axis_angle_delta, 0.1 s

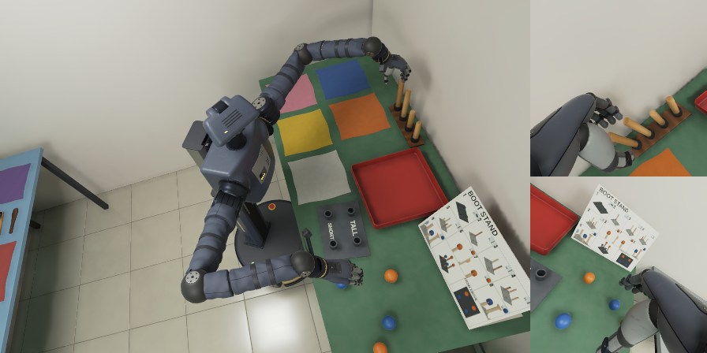R 500 -331 302, 0 0 -100, 94 34 0, 96, tips 15 -12 123, 21 106 124, 4 106 125, -13 107 122, -28 104 102. L 553 535 316, 0 0 -100, -93 -37 0, 52, tips 15 -14 125, 21 -80 126, 4 -81 125, -12 -81 122, -27 -83 109. Base. Camera 599 -632 1489, -33 43 -84, 93 31 -21

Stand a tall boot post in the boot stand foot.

right position: 0.0 0.0 0.0; thumb: 0.0 0.0 0.0; index: 0.0 0.0 0.0; ring: 0.0 0.0 0.0
left position: 0.2 4.5 -1.8; rotation: 0.01 0.04 1.00 1.1; gripper: 5.2; thumb: 0.0 0.0 0.0; index: 0.0 0.0 0.0; middle: 0.0 0.0 0.0; ring: 0.0 0.0 0.0
base: 0.0 0.0 0.0
